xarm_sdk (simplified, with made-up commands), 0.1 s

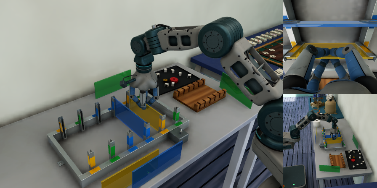R 686 -34 95, -1 -4 -100, 66 -75 2, 4, tips 0 -11 156, 11 0 156, 0 12 156, -12 0 157. Base. Camera 73 568 692, 61 -58 -54, -68 -73 2
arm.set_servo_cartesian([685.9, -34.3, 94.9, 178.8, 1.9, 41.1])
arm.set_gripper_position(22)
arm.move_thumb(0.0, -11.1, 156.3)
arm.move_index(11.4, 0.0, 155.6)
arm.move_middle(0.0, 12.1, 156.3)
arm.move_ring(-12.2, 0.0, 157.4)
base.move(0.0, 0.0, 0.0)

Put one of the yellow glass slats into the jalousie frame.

arm.set_servo_cartesian([685.8, -34.4, 95.1, 178.7, 1.8, 41.2])
arm.set_gripper_position(0)
arm.move_thumb(0.0, -7.6, 154.3)
arm.move_index(6.5, 0.0, 152.6)
arm.move_middle(-0.5, 6.7, 152.8)
arm.move_ring(-5.7, -0.5, 153.4)
